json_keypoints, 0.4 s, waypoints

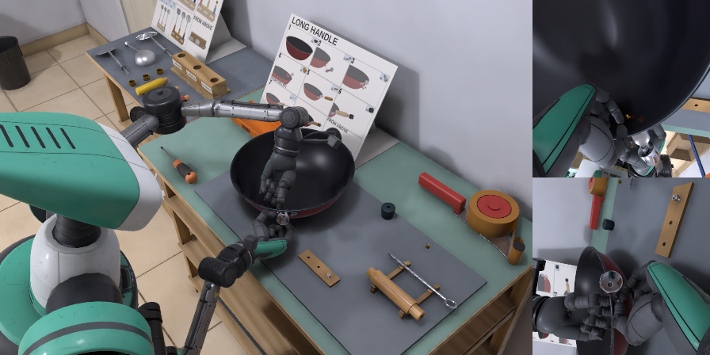R 499 129 81, 43 90 8, 76 -32 -57, 0, tips 18 37 106, 19 55 108, 7 45 62, -11 43 56, -22 42 51. L 500 128 85, -51 -77 -37, 2 -45 89, 0, tips 17 -36 106, 19 -54 109, 6 -45 62, -10 -43 56, -22 -42 51. Base. Camera 298 -659 952, 17 71 -68, 95 -30 -8
{"right": {"points": [447.2, 21.6, 71.5, 491.8, 132.4, 87.1, 507.0, 126.1, 75.8], "thumb": [18.5, 36.9, 106.5], "index": [18.6, 55.2, 108.5], "middle": [6.7, 45.4, 62.4], "ring": [-10.6, 43.3, 56.0], "little": [-21.9, 41.8, 51.2]}, "left": {"points": [561.5, 221.0, 129.6, 500.4, 123.6, 93.8, 499.9, 132.6, 75.9], "thumb": [17.3, -36.0, 106.4], "index": [18.9, -54.4, 108.9], "middle": [6.4, -44.7, 62.5], "ring": [-10.4, -42.7, 55.8], "little": [-21.9, -41.7, 50.8]}, "base": [0.0, 0.0, 0.000]}

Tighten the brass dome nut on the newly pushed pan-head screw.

{"right": {"points": [447.5, 21.9, 71.6, 491.9, 132.7, 87.3, 507.4, 126.3, 75.8], "thumb": [20.4, 46.3, 100.8], "index": [20.6, 45.8, 103.3], "ring": [-10.3, 43.1, 56.0], "little": [-21.9, 41.7, 51.6]}, "left": {"points": [561.9, 221.0, 127.9, 499.0, 124.5, 92.7, 501.9, 131.7, 73.8], "thumb": [19.3, -48.0, 99.4], "index": [21.8, -41.4, 99.9], "middle": [6.4, -45.7, 62.0], "ring": [-10.5, -43.4, 55.3], "little": [-21.7, -42.2, 50.3]}, "base": [0.1, 0.0, 0.000]}
